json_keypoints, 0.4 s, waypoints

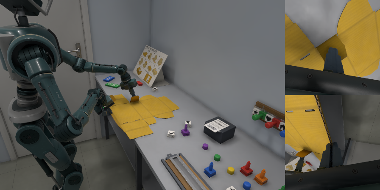R 373 -90 824, 43 35 -83, -89 0 -46, 3. L 598 71 818, 33 -13 -93, 68 -66 33, 0. Base. Camera 108 -1113 1456, 38 81 -44, 90 -43 0
{"right": {"points": [321.5, -132.4, 923.5, 383.6, -90.0, 829.3, 363.1, -90.0, 818.6]}, "left": {"points": [558.2, 85.7, 930.6, 604.9, 64.1, 821.7, 591.3, 77.2, 815.1]}, "base": [0.0, 0.0, 0.000]}

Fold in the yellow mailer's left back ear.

{"right": {"points": [389.6, -132.1, 944.9, 408.5, -89.6, 833.9, 388.6, -89.6, 832.3]}, "left": {"points": [555.1, 50.2, 910.2, 602.7, 37.8, 800.3, 592.9, 55.1, 795.9]}, "base": [0.0, -0.2, 0.000]}
